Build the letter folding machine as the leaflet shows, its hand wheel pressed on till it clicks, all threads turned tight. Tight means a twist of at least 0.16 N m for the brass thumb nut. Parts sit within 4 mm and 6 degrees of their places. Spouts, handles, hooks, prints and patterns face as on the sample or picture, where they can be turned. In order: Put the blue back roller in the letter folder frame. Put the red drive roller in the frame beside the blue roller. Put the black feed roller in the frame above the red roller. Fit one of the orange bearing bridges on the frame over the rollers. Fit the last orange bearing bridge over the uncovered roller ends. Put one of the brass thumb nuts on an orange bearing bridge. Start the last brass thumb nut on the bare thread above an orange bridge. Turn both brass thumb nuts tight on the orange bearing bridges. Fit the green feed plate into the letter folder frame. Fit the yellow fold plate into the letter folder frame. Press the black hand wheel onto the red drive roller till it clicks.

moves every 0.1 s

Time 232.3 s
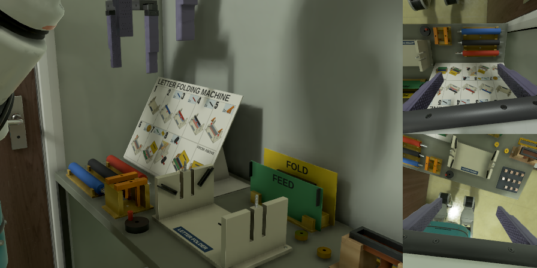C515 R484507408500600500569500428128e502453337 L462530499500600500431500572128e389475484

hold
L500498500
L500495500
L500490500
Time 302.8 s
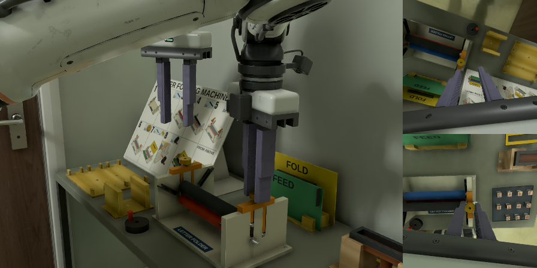C515 R523570413500600500543500410021e516488339 L490552459500600500411500545039e416490448

L511504486500495500500
L505501494
hold
L500500500
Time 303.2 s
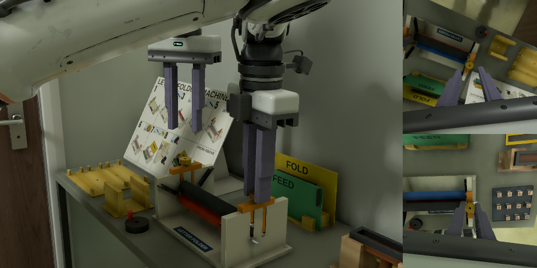C515 R523570413500600500543500410021e516488339 L492553455500600500409500541039e419491444

hold
L500501500
L500505500
L500510500
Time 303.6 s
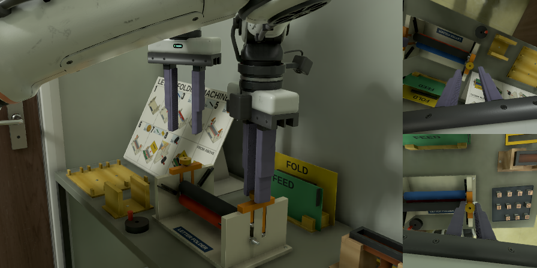C515 R523570413500600500543500410021e516488339 L493554455500600500409500541039e418492444

L500519500
L500526500
L500527500
L500524500
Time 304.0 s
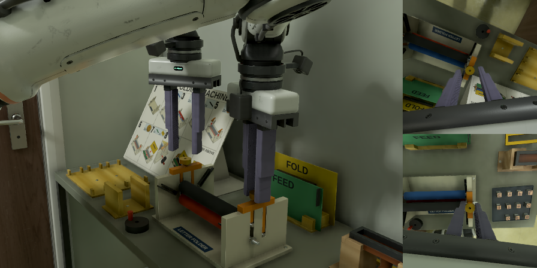C515 R523570413500600500543500410021e516488339 L493565455500600500409500541039e418496447

L500517500
L500511500e498501501
L500505500
hold
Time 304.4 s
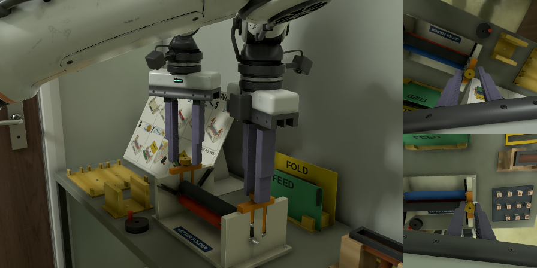C515 R523570413500600500543500410021e516488339 L492569455500600500409500541039e418498448

hold
L500500500500500499474
hold
hold
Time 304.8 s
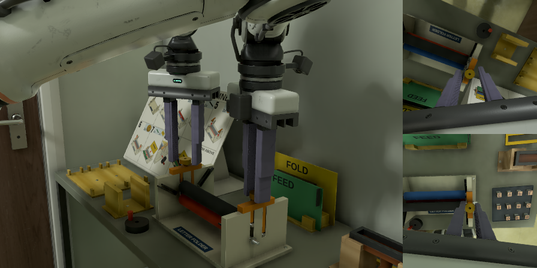C515 R523570413500600500543500410021e516488339 L492569455501600500409500541039e417497449

hold
hold
hold
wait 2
L500500500500518500500
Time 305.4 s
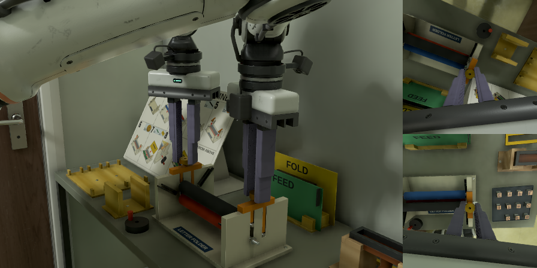C515 R523570413500600500543500410021e516488339 L492569454501600500409501541021e417497449

R500500500500504500500 L500500500500537500500
R500500500500523500500 L500500500500543500500
R500500500500543500500e497492501 L500500500500544500500
R500500500500552500500 L500500500500544500500
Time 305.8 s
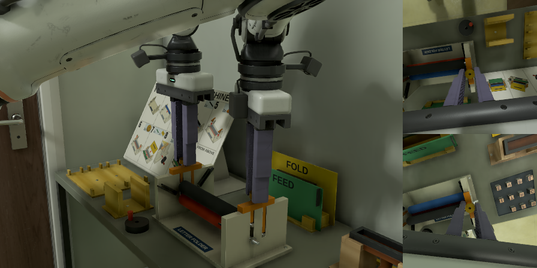C515 R523570413500600500511500401021e516487339 L492569455501600500449501586021e417499449

R500500500500553500500 L501500500500544500500e501500498
R500500500500553500500 L501500500501544500500
R500501500500554500500e500500500 L501500500501544500500
R500501500500554500500 L501500500500544500500
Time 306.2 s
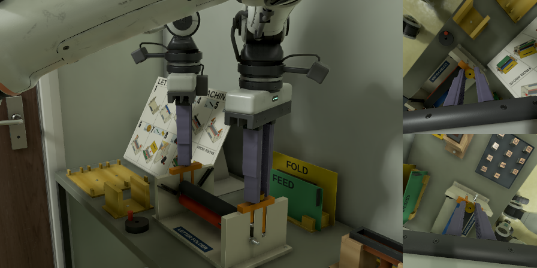C515 R523570413500600500444500417021e515485340 L492569455500600500504500600021e417500449

R500501500500554500500 L501501499500544500500
R500501500500554500500e500500500 L501501499500544500500
R500501500500554500500 L501501499500544500500
R500501500500554500500 L501501499500544499500e499499502
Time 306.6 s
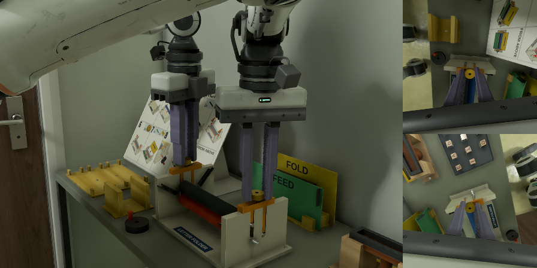C515 R523570413500600500401500485021e515484340 L492569455500600500565500576021e418501449

R500501500500554500500e501502500 L500501499500543499500
R500501500500554500500 L500501499500543500500
R500501500500554500500 L500501499500544500500
R500501500500554500500e501502500 L500501499500545500500
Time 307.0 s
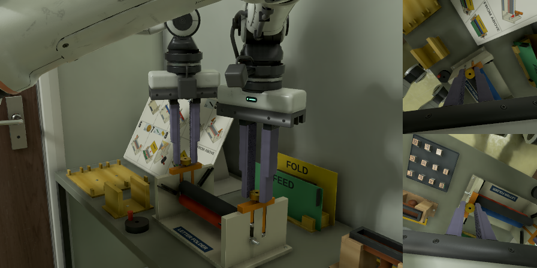C515 R523570413500600500428500570021e514484340 L493569455500600500599500512021e417501450

R500501500500554500500 L500501499500544500500
R500501500500554500500 L500501499500544500500
R500501500500554500500e500502500 L500501499500544500500e502500500
R500501500500554500500 L500501499500544500500
